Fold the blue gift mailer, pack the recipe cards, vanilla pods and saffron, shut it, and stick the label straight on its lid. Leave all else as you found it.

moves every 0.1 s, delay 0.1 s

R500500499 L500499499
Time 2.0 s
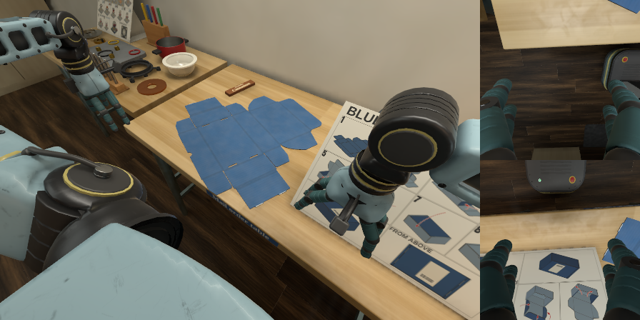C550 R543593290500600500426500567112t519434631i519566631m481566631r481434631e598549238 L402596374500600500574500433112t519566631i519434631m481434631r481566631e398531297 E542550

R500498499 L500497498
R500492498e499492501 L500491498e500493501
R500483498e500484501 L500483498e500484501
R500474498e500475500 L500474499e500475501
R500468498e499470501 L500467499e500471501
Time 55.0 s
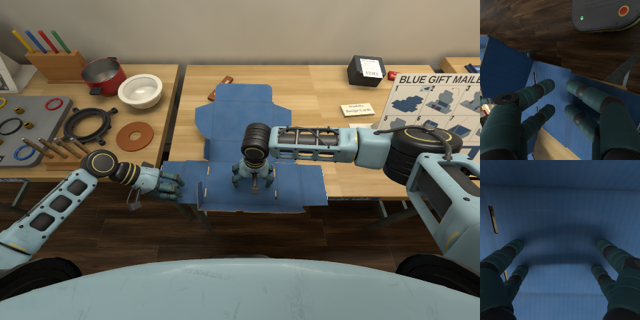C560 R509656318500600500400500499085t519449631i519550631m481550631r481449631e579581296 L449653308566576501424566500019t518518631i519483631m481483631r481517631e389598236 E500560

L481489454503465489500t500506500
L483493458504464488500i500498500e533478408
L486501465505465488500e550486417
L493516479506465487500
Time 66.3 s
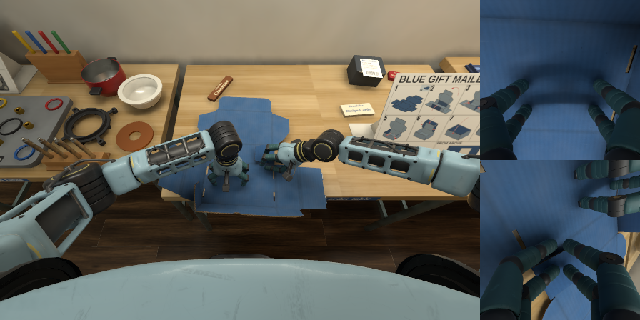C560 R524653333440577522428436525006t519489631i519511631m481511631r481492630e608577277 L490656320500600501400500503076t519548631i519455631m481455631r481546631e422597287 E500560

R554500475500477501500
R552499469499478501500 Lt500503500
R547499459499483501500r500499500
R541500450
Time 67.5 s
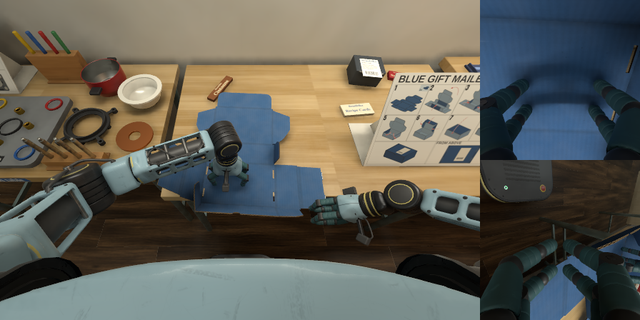C560 R555653286436577503423436503006t519489631i519511631m481511631r481489631e625557244 L490656321500600501400500503076t519548631i519455631m481455631r481546631e421597287 E500560

R456500509
R469499528
R483499539e493519523
R489500542e493516523
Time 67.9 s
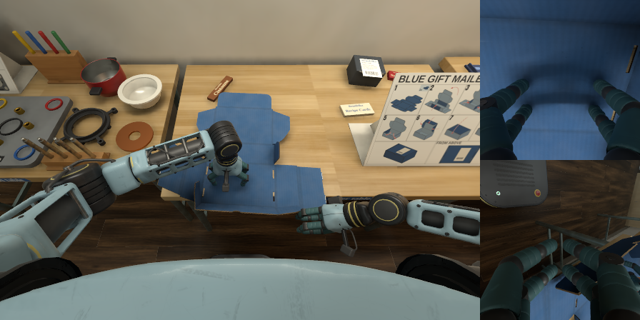C560 R542653285435576502424435503006t519489631i519511631m481511631r481489631e624564249 L490656321500600501400500503076t519548631i519455631m481455631r481546631e421597287 E500560

R486500542500498500500e491517526
R481501540500495499500e489519529
R477500539500493499500
R475500537500492499500
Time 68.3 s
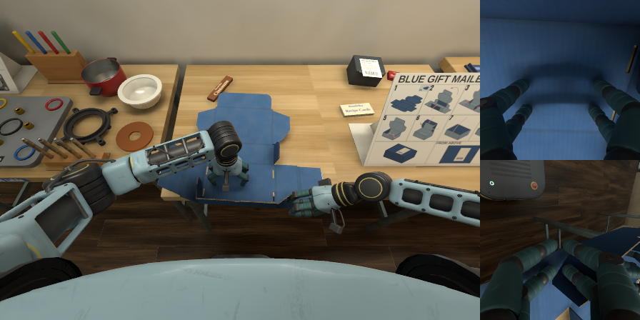C560 R539653296435576501424435501006t519489631i519511631m481511631r481489631e622568255 L490656321500600501400500503076t519548631i519455631m481455631r481546631e421597287 E500560

R469499531501490495500m500501500
R465499522501488491500
R464499510502489490500m500502500
R468499499501492492500
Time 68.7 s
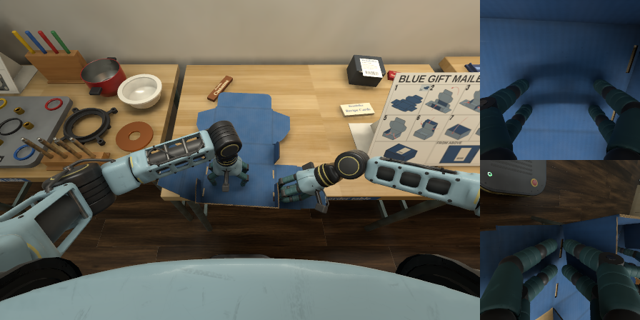C560 R530653306438579494422438493006t519489631i519511631m481510631r481489631e616574266 L490656320500600501400500503076t519548631i519455631m481455631r481546631e421597287 E500560

R471499492501494494500i500502501m500501500
R475499489501496496500
R482500492i500503502m500499500
R492501496i500504502
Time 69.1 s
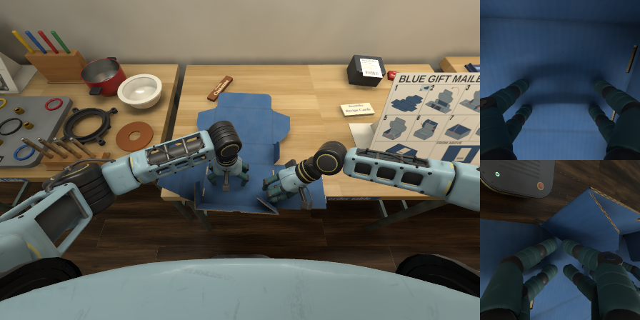C560 R520652304446583490418445485004t519489631i519509630m481512631r481489631e610578274 L490656320500600501400500503076t519548631i519455631m481455631r481546631e421597287 E500560

R516501505499502501500
R538501513499505504500
R556502512499510506500i500502501
R563502507500513507500i500501501
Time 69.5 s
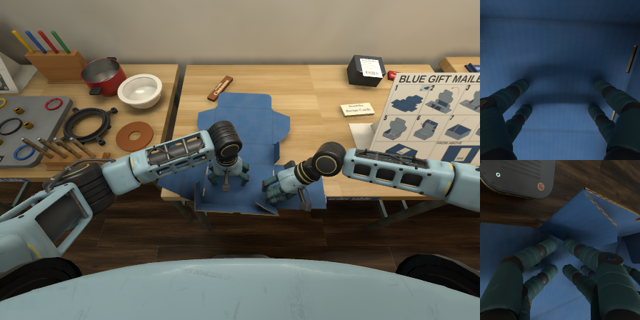C560 R523653305445583490418444486007t519489631i519512632m481511631r481489631e612577272 L490656320500600501400500503076t519548631i519455631m481455631r481546631e422597287 E500560

R565502501499515507500i500499500
R562501500500515507500i500498499
R545501500500511505500
R525501501
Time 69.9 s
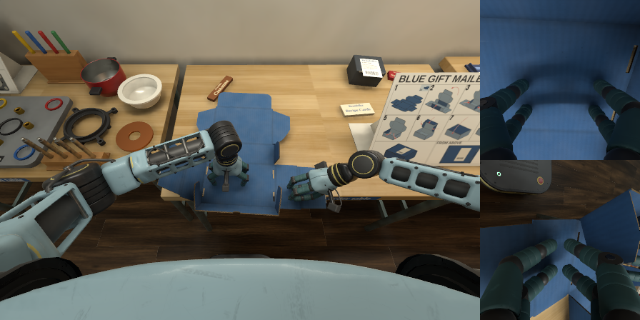C560 R545653306437578500422437500006t519489631i519512632m481511631r481489631e621568256 L490656321500600501400500503076t519548631i519455631m481455631r481546631e421597287 E500560

R509501501
hold
hold
hold
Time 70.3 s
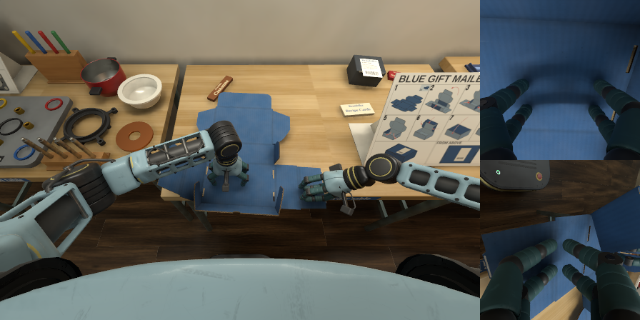C560 R550653306436577503423436502006t519489631i519511631m481511631r481489631e622567255 L490656320500600501400500503076t519548631i519455631m481455631r481546631e421597287 E500560

R497479503t500488500i500512500m500512500r500488500
R493458506499500498500t500484500i500516500m500516500r500484500
R486444513499500491500
R479445520498499483500e498490517
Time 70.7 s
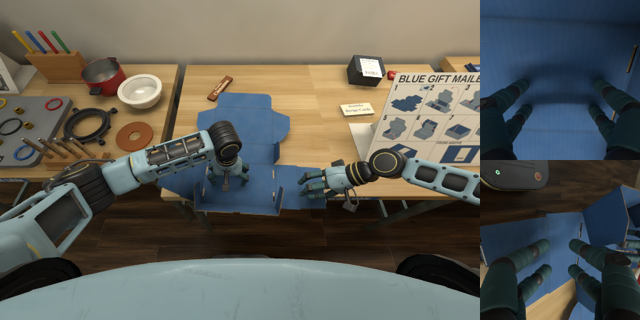C560 R548643308438578502422438502032t519476631i519523631m481523631r481476632e623563254 L490656321500600501400500503077t519548631i519455631m481455631r481546631e421597287 E500560

R474452527499499476500
R472459532499500471500
R471464534500501468500
R470467535500501467500
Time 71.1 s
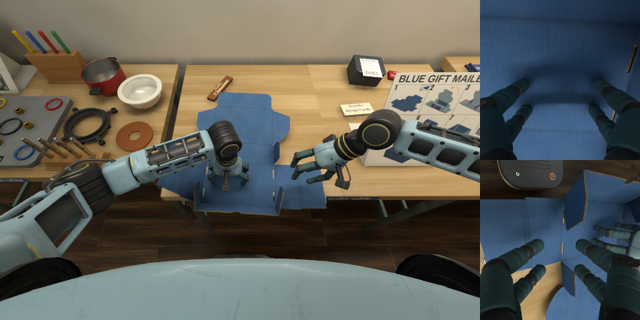C560 R541629316462592500408462502037t519473631i519527631m481527631r481473631e618564267 L490656320500600501400500503077t519548631i519455631m481455631r481546631e421597287 E500560

R470472536500501467500
R470481537500501469500
R475503539500500476500
R481524538
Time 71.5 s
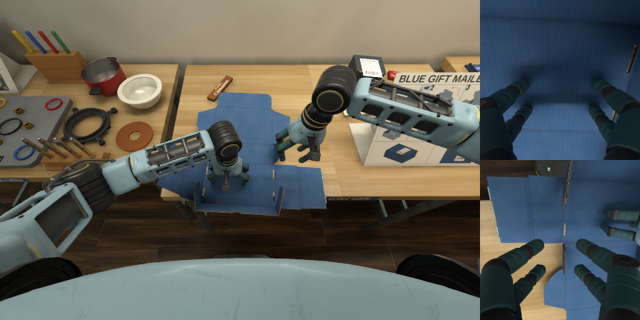C560 R533623327494600500400494503038t519473631i519527631m481527631r481473631e602565289 L490656320500600501400500503077t519548631i519455631m481455631r481546631e421597286 E500560

R489528528500500493500
hold
hold
hold
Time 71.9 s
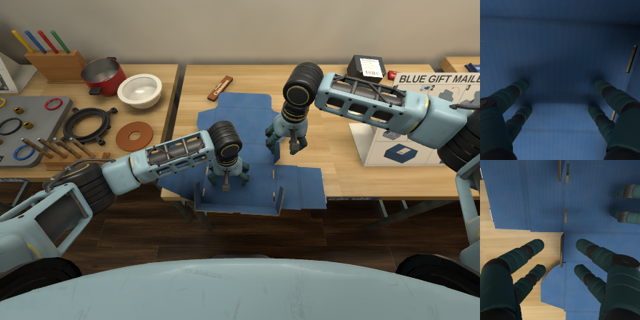C560 R531629334500600500400500504038t519473631i519527631m481527631r481473631e595568294 L490656320500600501400500503077t519548631i519455631m481455631r481546631e421597286 E500560

hold
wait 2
R499501501
R498502502
R498502503
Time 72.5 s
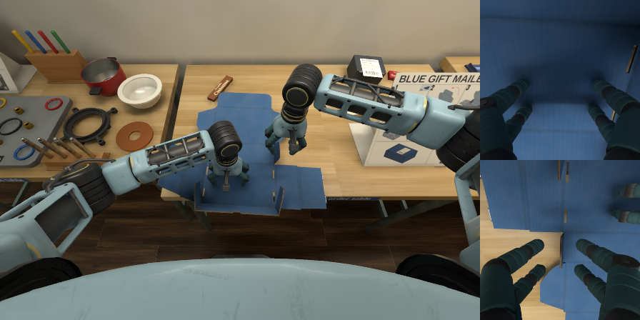C560 R531630334500600500400500503038t519473631i519527631m481527631r481473631e595568294 L490656320500600501400500503077t519548631i519455631m481455631r481546631e421597287 E500560

hold
hold
hold
R499510504500501500500
R499519507500503500500
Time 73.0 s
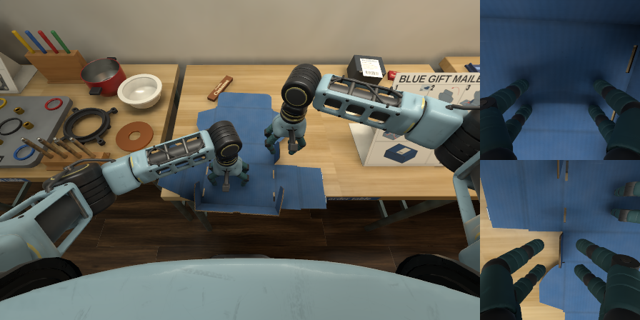C560 R530630334500600500400500503038t519473631i519527631m481527631r481473631e594568294 L490656320500600501400500503077t519548631i519455631m481455631r481546631e421597287 E500560

R499524507e495506501
R499524504
R499522502
R500520500
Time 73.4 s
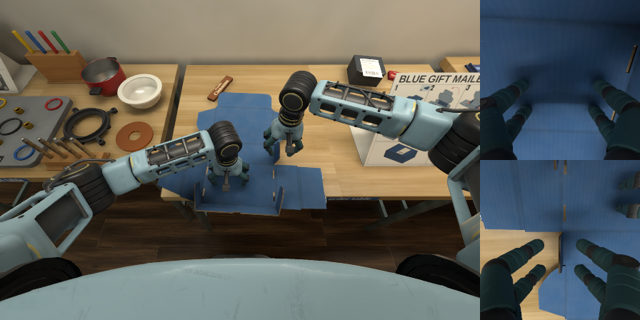C560 R530637336500600500400500506038t519473631i519527631m481527631r481473631e592571294 L490656320500600501400500503077t519548631i519455631m481455631r481546631e421597286 E500560

R500514501
hold
hold
hold
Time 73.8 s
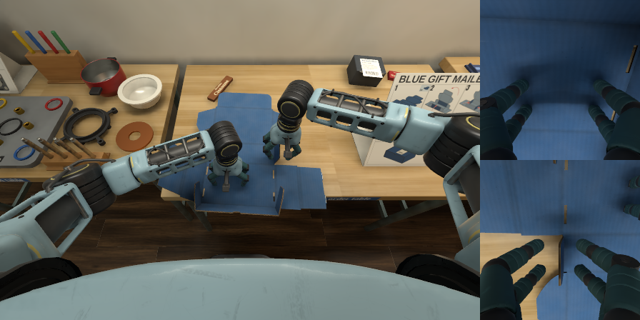C560 R530641336500600500400500506038t519473631i519527631m481527631r481473631e592572294 L490656320500600501400500503077t519548631i519455631m481455631r481546631e421597286 E500560

hold
Rm500492500r500507500
Rm500487498r500512498
Rm500484496r500516496
Rm500485495r500515495
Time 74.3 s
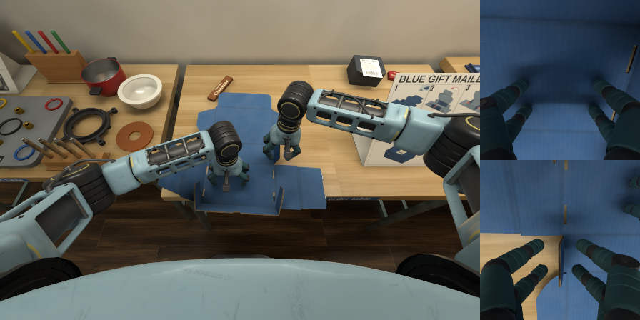C560 R530642336500600500400500506038t519473631i519527631m481521631r481478631e592572294 L490656320500600501400500503077t519548631i519455631m481455631r481546631e421597286 E500560

Rm500486494r500515494
Rm500487495r500513495
Rm500488495r500512495
Rm500488495r500513494
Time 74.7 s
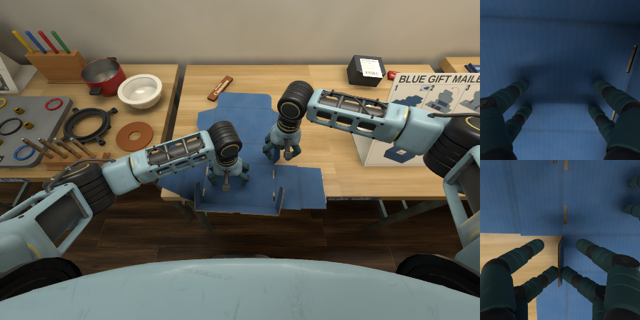C560 R530642336500600500400500506038t519473631i519527631m481507627r481493627e592572294 L490656320500600501400500503077t519548631i519455631m481455631r481546631e421597286 E500560

Rm500488494r500513493
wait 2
L496497496499501500500t500491500i500512500m500511500r500489500
L494481492499503500500t500480499i500528497m500527497r500472497
L489459489t500469496i500544490m500544490r500456491
R499499498 L486441485500501500500t500467491i500545483m500546483r500455483
L483438480501493499500t500470489i500537481m500537481r500463481
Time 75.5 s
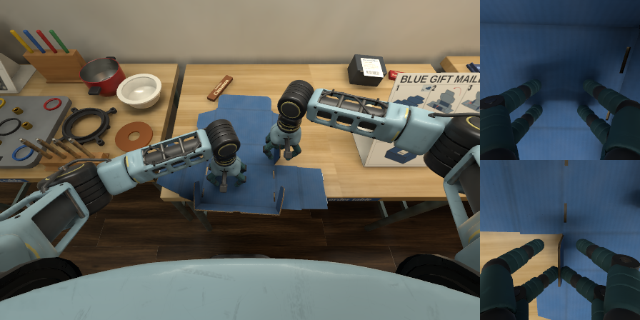C561 R530642335500600500400500506038t519473631i519527631m481507626r481493627e592572292 L488649317500600500400500506023t519524629i519485627m481484627r481516628e417594285 E500560

L484445475502483498500t500505504i500484507m500485507r500515506
L488464472503471497500
L492482472504464496500
L496494479503471497500
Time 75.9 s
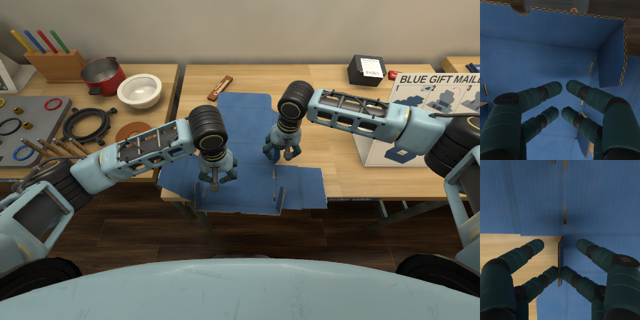C561 R530641335500600500400500506038t519473631i519527631m481507626r481493627e593572293 L484634311503600503400503492014t519518629i519488627m481486628r481514628e412593284 E500560

hold
Lm500498500
hold
hold
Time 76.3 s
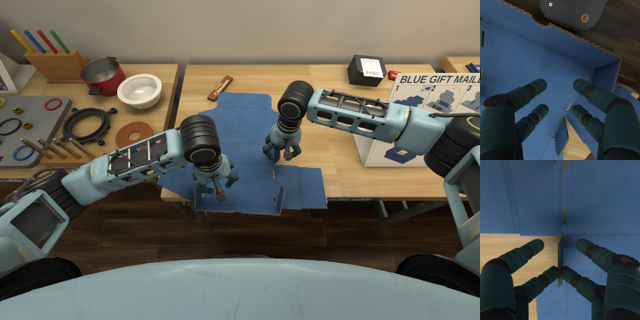C561 R530641335500600500400500506038t519473631i519527631m481507626r481493627e593572293 L483632306504600506406506467031t519523631i519476631m481477631r481523631e410595280 E500560

hold
L499502488502484498500
R500499499 L498504477504468495500
L497505468505455493500
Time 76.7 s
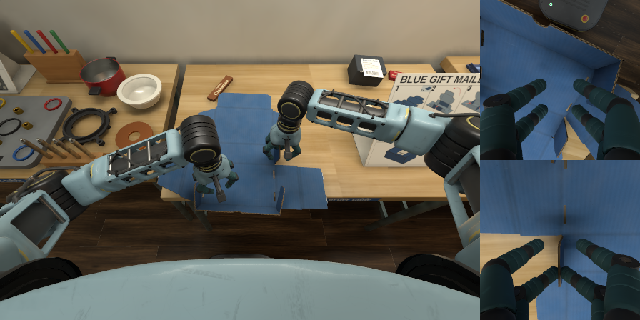C561 R530641335500600500400500506038t519473631i519527631m481507626r481493627e592572292 L483633305504600507408507460031t519523631i519476631m481476631r481524631e409597278 E500560

L497506466506452493500
L498506466506451493500
L499506467506451493500
L502506470506451493500
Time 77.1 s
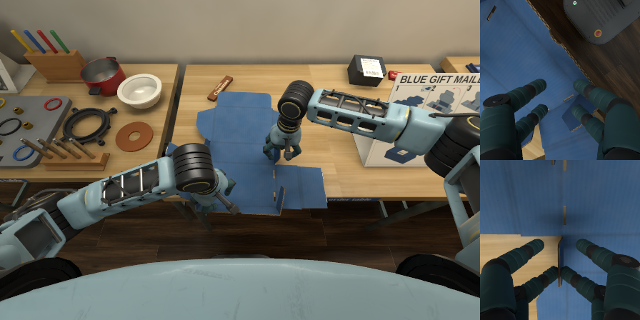C561 R530641335500600500400500506038t519473631i519527631m481507626r481493627e593572293 L482635295506598517441517421031t519523631i519476631m481476631r481524631e408604268 E500560

R500500499 L505508474507453493500
L503514482511462494500
L500522490515474495500
L497530500520486496500
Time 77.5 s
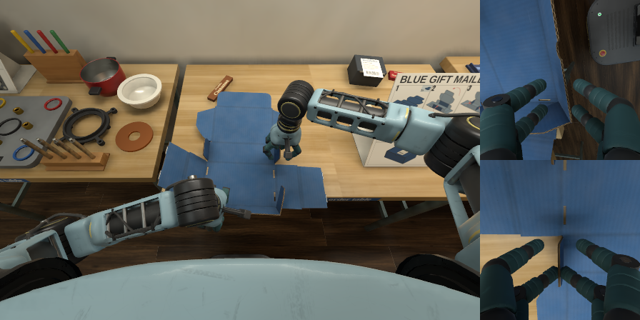C561 R530641335500600500400500506038t519473631i519527631m481507626r481493627e592572293 L483638288502596528486528405031t519523631i519476631m481476631r481524631e410609259 E500560

L496533506522495497500
L496526507518499498500
hold
hold
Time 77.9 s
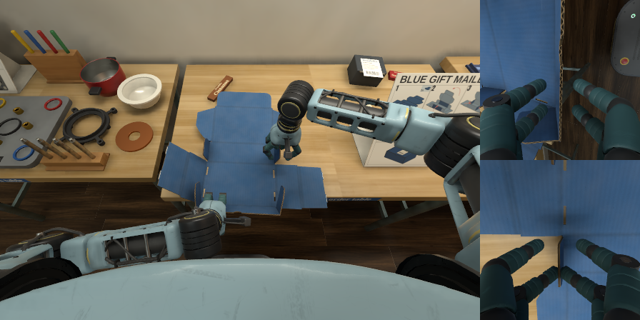C561 R530641336500600500400500506038t519473631i519527631m481507626r481493627e593572293 L482647290502588547495547412031t519524631i519476631m481476631r481524631e406608254 E500560

hold
hold
hold
hold
hold
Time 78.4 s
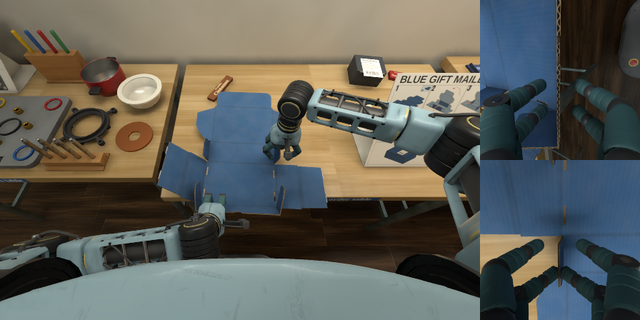C561 R530641335500600500400500506038t519473631i519527631m481507626r481493627e592572293 L482648290503587549495549413031t519524631i519476631m481476631r481524631e405608254 E500560

L499499498
hold
hold
L500500498
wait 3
L500504502t500494500i500505500m500505500r500496500
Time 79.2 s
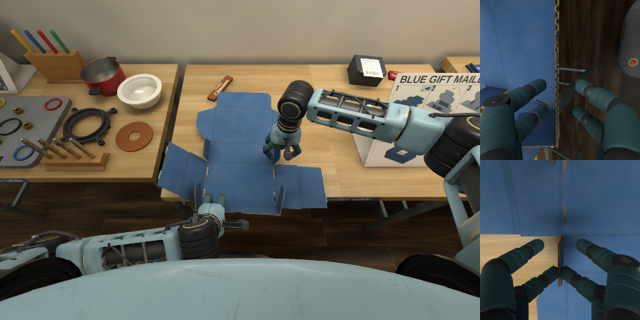C561 R530641335500600500400500506038t519473631i519527631m481507626r481493627e593572293 L482648290503587549495549413031t519524631i519476631m481476631r481524631e405608254 E500560

L500509505
L500513507t500494500i500505500m500505500r500496500
L500514507t500494500i500505500m500505500r500496500e500498505
L500510506498500500500t500494500i500505500m500505500r500496500
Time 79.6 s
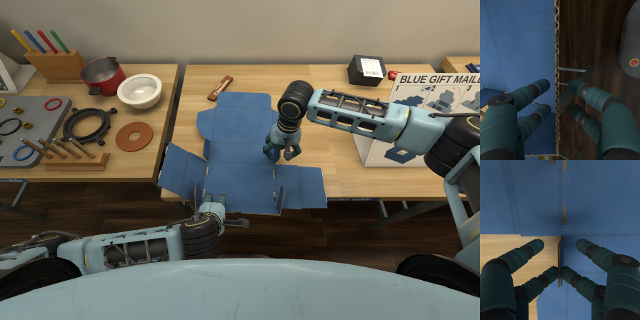C561 R530641336500600500400500506038t519473631i519527631m481507626r481493627e593572293 L482650292503587549495549413020t519517631i519481631m481481631r481520631e405608254 E500560

L500505504495500500500t500494500i500505500m500505500r500496500
L500501503493500500500t500494500i500505500m500505500r500496500
L500499502492500501500t500494500i500505500m500505500r500496500
L500499503488500501500t500494500i500505500m500505500r500496500
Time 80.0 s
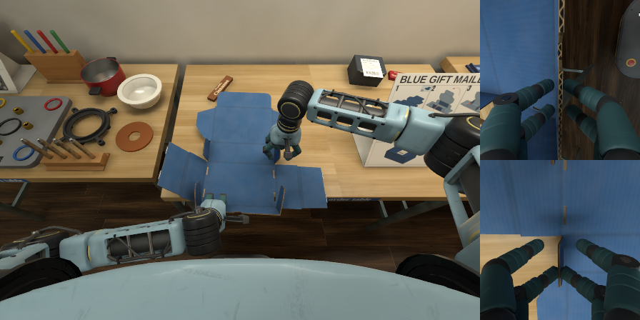C561 R530641335500600500400500506038t519473631i519527631m481507626r481493627e592572293 L482652293503589545495545411007t519510631i519486631m481486631r481516631e405608256 E500560

L500498504483500501500t500495500i500505500m500505500r500496500
L500498505480500501500i500505500m500505500r500496500
L500497506478500501500t500499499i500501500m500501500r500496500
L500498506478500501500r500498501
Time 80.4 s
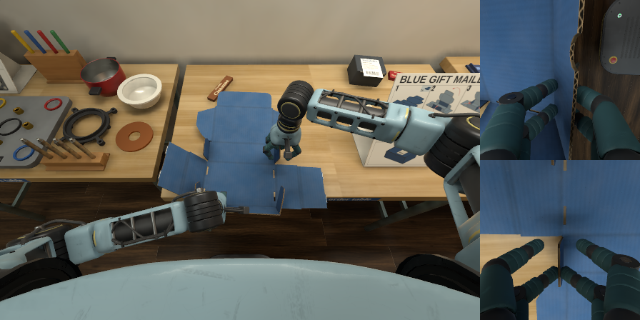C561 R530641336500600500400500506038t519473631i519527631m481507626r481493627e593572293 L482652294501597525494525403001t519507632i519490632m481490632r481511631e408608260 E500560

L501498506477500501500t500487493i500516492m500516492r500487493
L501498506477500501500t500477487i500530482m500530482r500473484
L501498506478500501500t500470480i500538471m500538471r500466473
L501498504485500501500t500471481i500536472m500536472r500467475
